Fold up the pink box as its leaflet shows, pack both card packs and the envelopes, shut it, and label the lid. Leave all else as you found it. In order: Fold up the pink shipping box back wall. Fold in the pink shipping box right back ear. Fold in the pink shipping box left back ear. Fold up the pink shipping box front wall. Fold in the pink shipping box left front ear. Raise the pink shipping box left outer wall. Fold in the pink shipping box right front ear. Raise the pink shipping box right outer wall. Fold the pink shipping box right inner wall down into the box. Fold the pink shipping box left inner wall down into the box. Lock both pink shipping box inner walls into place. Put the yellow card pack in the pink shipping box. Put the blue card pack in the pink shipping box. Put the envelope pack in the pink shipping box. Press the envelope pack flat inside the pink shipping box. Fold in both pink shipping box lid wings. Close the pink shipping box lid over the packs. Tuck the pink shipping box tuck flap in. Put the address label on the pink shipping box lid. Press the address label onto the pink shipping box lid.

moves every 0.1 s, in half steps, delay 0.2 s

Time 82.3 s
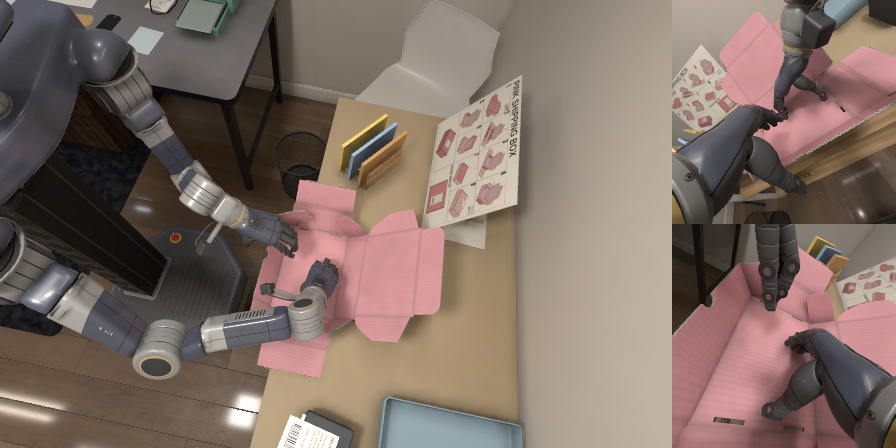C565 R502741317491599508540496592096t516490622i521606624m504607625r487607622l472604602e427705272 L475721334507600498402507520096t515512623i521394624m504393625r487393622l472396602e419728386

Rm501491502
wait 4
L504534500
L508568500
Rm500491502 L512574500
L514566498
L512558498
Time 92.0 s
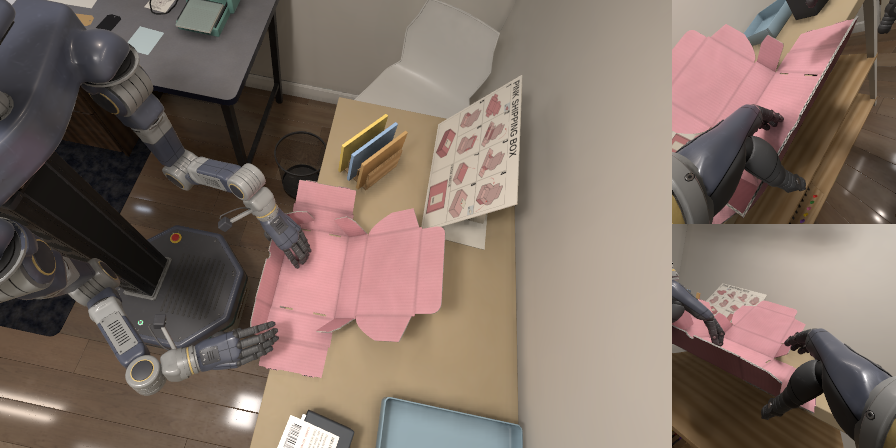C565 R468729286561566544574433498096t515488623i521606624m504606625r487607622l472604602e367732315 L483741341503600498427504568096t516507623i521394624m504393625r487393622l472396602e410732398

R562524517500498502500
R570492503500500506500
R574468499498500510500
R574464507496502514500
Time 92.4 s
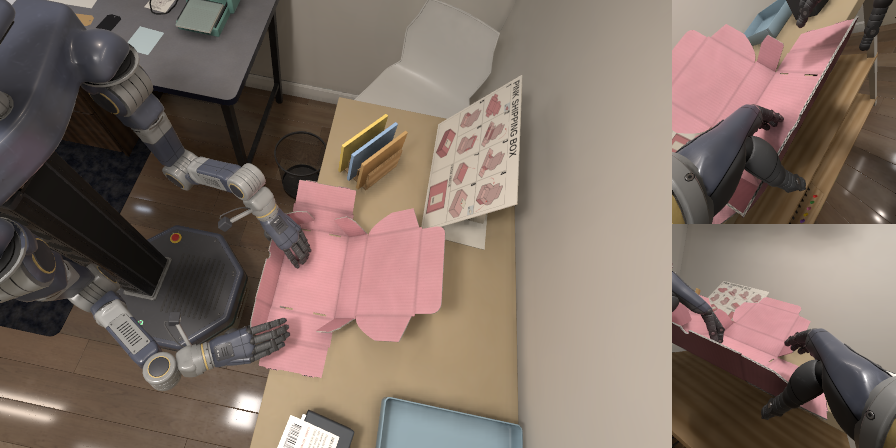C565 R478733288559567545575434499096t515488623i521606624m504606625r487607622l472604602e370733305 L483741341503600498427504568096t516507623i521394624m504393625r487393622l472396602e410732398

R570470525492506516500 Lt500503500
R563476547486510516500 Lt500505499
R547482567482514512500
R529490580480516506500t501502501 Lt500502500
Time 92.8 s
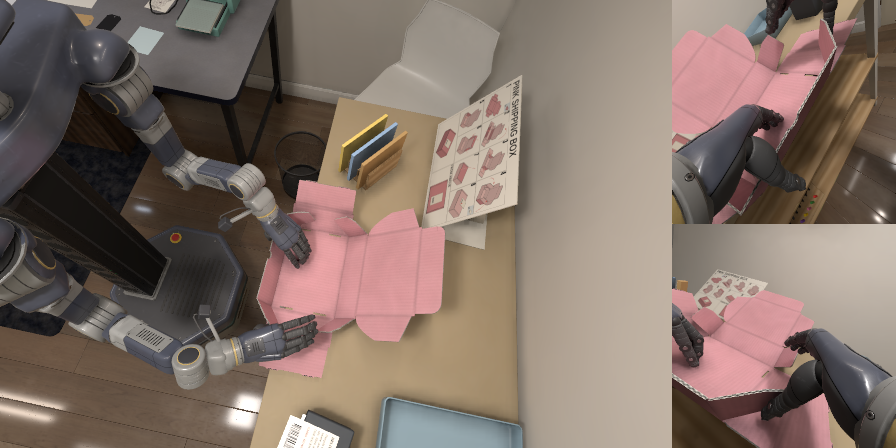C565 R494727292552576540583444500096t515486622i521606624m504606625r487607622l472604602e379732289 L483741341503600498427504568096t515509623i521394624m504394625r487393622l472396602e410732398

R515496566484512502500t501503501
R504498532492506500500 Lm502513502
R494498488496502496500t502502501
R483498450496498490500
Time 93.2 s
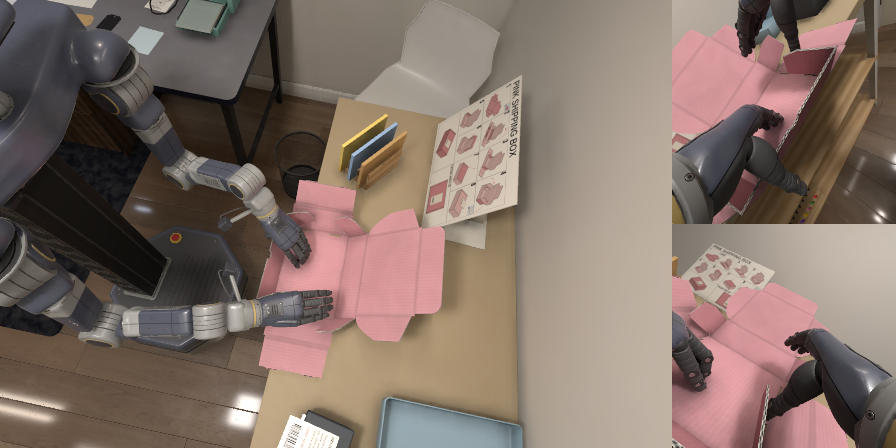C565 R500725305551582526585447499096t514488623i521606624m504606625r487607622l472604602e382732289 L483741341503600498427504568096t515512623i521394624m504394625r487393622l472396602e410732398

R469502430494496486500
R455510433496494484500
R441512445496496482500t500498499
R429510455496500482500
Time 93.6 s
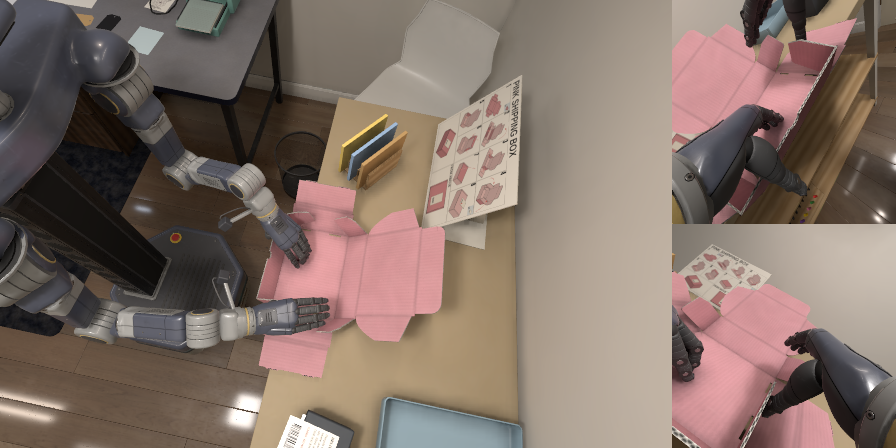C565 R495725295557579524581441503096t516489624i521606624m504606625r487607622l472604602e375733295 L483741341503600498427504568096t515513623i521394624m504394625r487393622l472396602e410732398

R425512457494502484500 Lt499499500
R431518455494502484500
R449532451494502486500e495492552
R473550446494504490500 Lt500501500
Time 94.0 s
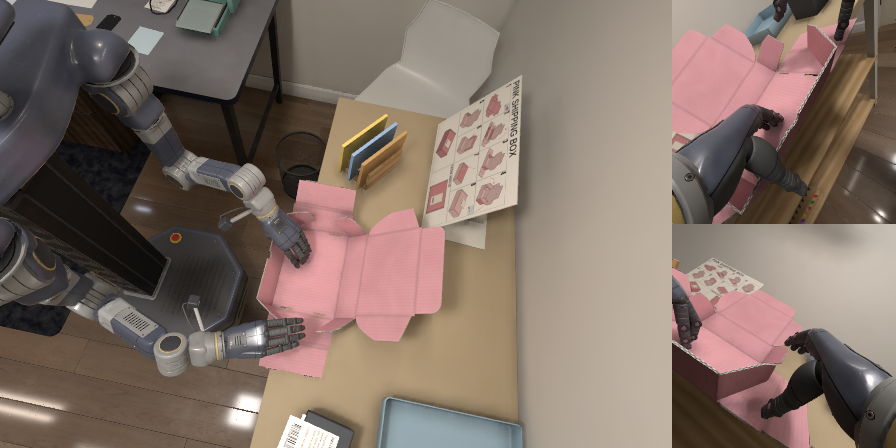C565 R480728284567571521572431504096t516488623i521606624m504606625r487607622l472604602e367732312 L483741341503600498427504568096t515512623i521394624m504393625r487393622l472396602e410732398

R495566456494502494500
R510580478
R512566492
R506530500500502500500
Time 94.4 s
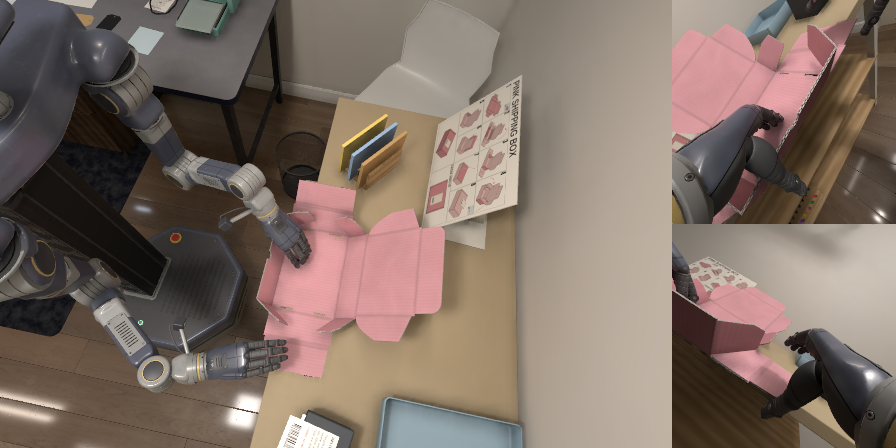C565 R476739274573567517567426506096t516488623i521606624m504606625r487607622l472604602e368732313 L483741341503600498427504568096t515513623i521394624m504394625r487393622l472396602e410732398

Lm501514503
R500500502500500500500 Lt501499501
hold
hold
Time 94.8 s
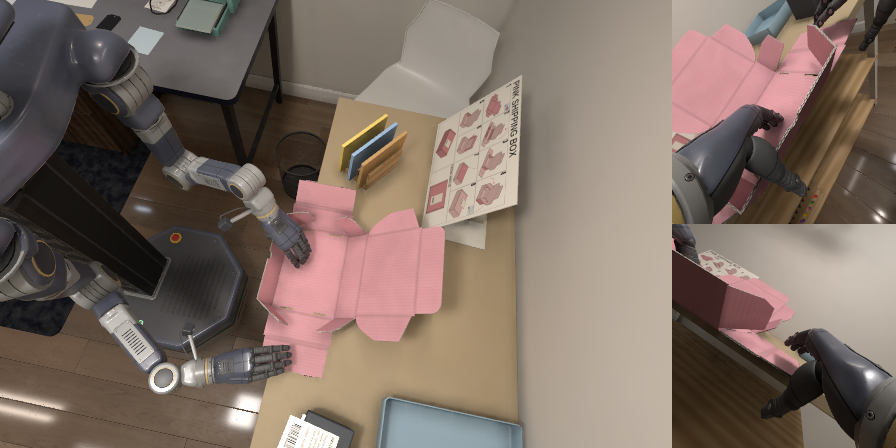C565 R477746273573567517567426506096t516488623i521606624m504606625r487607622l472604602e368732313 L483741341503600498427504568096t515513623i521394624m504393625r487393622l472396602e410732398

hold
Lt500499500
hold
R502498500 Lt499500500
R518492496 Lt499501500
R536482494
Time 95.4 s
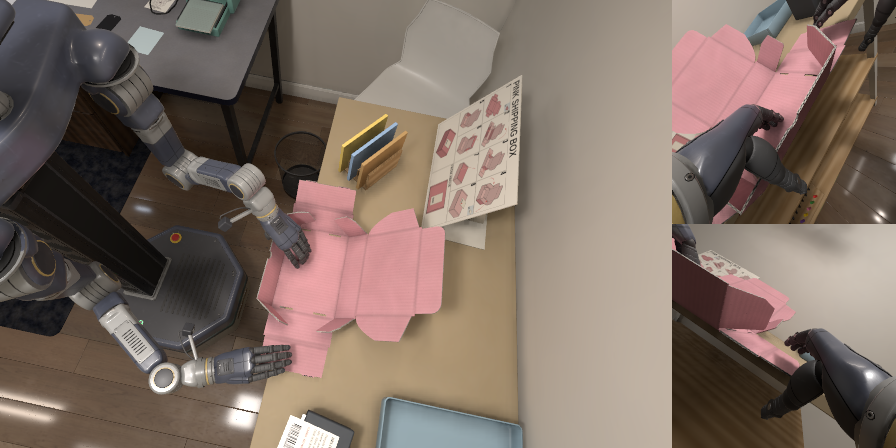C565 R478746273573567517567426506096t516488623i521606624m504606625r487607622l472604602e368732312 L483741341503600498427504568096t516511623i521394624m504394625r487393622l472396602e410732398

R528458492502496502500
R510432492504494502500
R502418496506494502500
R502418504506496504500
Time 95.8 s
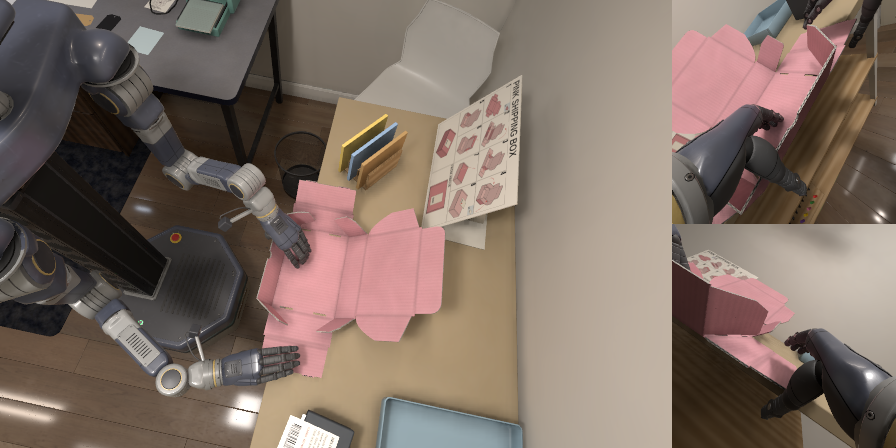C565 R483739272572567519567426506096t516487623i521606624m504606625r487607622l472604602e371733305 L483741341503600498427504568096t515513623i521394624m504394625r487393622l472396602e410732398

R506422518506496506500
R510424530506494506500t499502501
R515430540508494506500
R519438550508496508500t498504501 Lt501500500m502514502
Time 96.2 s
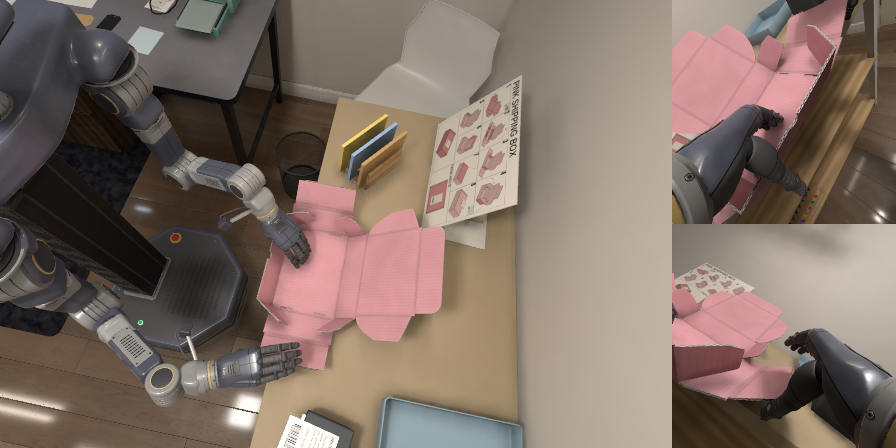C565 R484722274569569525570428505096t516485622i521606624m504606625r487607622l472604602e373733298 L483741341503600498427504568096t515512623i521394624m504394625r487393622l472396602e410732398

R523448558508498510500t499506501
R525454564510500510500t499505501
R527464568510502512500 Lm502513502
R529476568508504514500t501502500 L490522504
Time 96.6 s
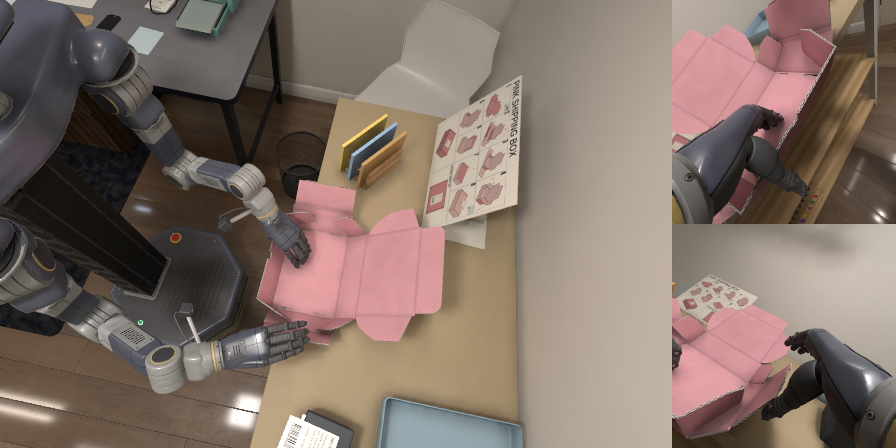C565 R488709285563571530574433503096t514488623i521606624m504606625r487607622l472604602e378732290 L483741341503600498427504568096t516512623i521394624m504394625r487393622l472396602e410732398

R527494540512506518500t503503501e532490464 L492522506508510512500t499499500
R524512504518510524500t504503501 L496520510510518514500
R522522484520512528500t504503501 L498520512510524514500
R522524482520512528500t503503501 L500520512510524512500t499500500m502511503
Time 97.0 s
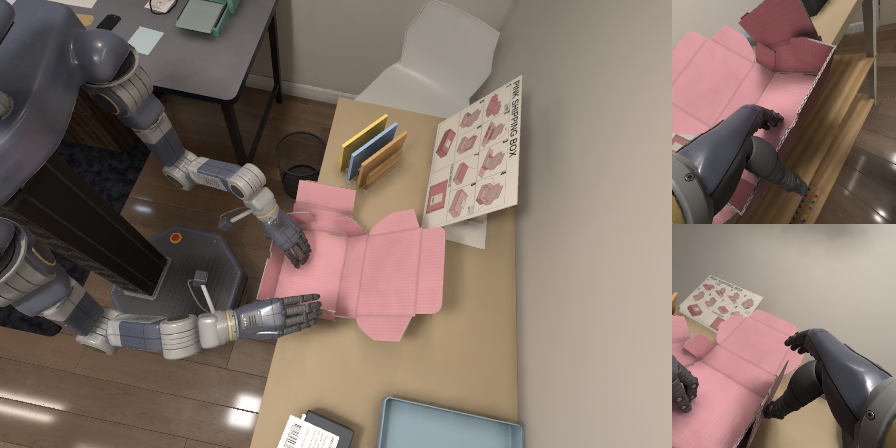C565 R494706296555576534582443495096t513490623i521606624m504606625r487607622l472604602e385730282 L483741341503600499430503571096t516512623i522394624m504395625r487393622l472396602e411731397

R524522484518512528500t502501500 L500520512512524512500m502509503
R524522484518510528500t502501500 L500520512512524512500m502508503
R524524482518510528500 L500522512510524514500m501506503
R524528480520508528500 L500522512510524512500m501506503
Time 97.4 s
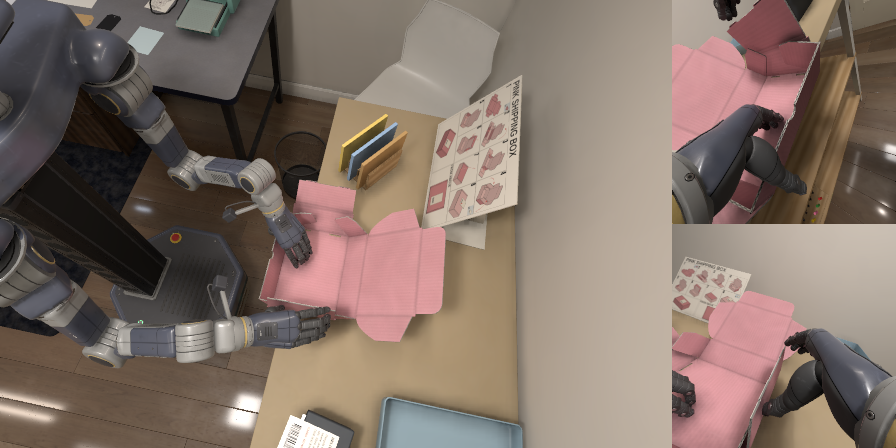C565 R498711292541581542591464481096t515491623i521606624m504606625r487607622l472604602e393727276 L484740343501600502442499582096t515512623i521394624m505398625r487393622l472396602e416730397

R532536478518498526500 L500522512512524512500m501505503
R540542471518488522500 L500522510512522512500t499500499m501504502
R542548467518482520500t502502501 L498522508512516510500m501504502
R542550467518478520500 Lt499500499m501503502
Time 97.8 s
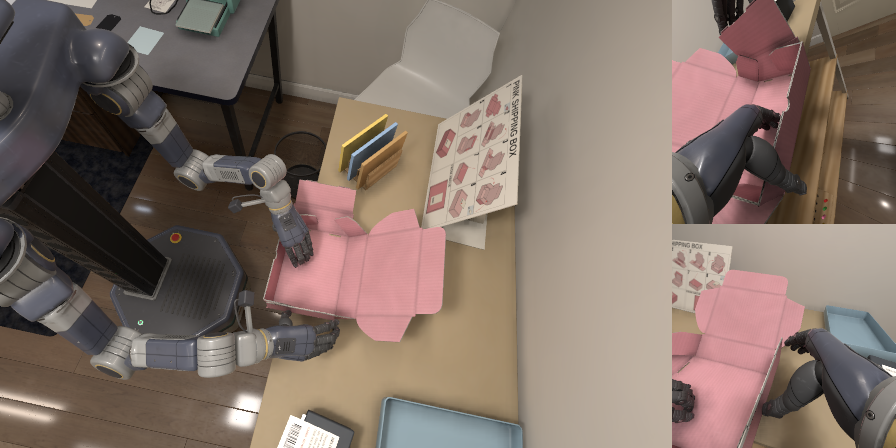C565 R504718288525581553596486476096t516491623i521606624m504606625r487607622l472604602e401721270 L486740344500600503456497590096t515512623i521394624m504397626r487393622l472396602e420729396

R542548467518476518500 L494524506t500498501
R542548469516478516500t501500500 Lt500497501m501502502
R538542481514478514500 Lt500496501m501501502
R534536498512478512500t500499499 Lt499496501
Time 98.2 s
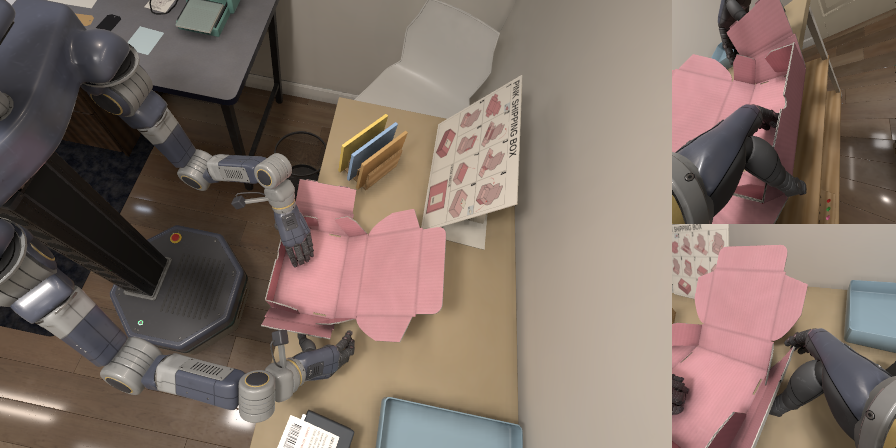C565 R512728281503574567600503493096t517492624i521606624m504606625r487607622l472604602e414710264 L486740345500600504460496592096t516511623i521394624m505397626r487393622l472396602e421729396

R526524526510478510500t499497500 Lm500500502
R517510566508478506500t498496500
R511502570504484502500 Lm500499502
R504502536t499498499 Lt499500500
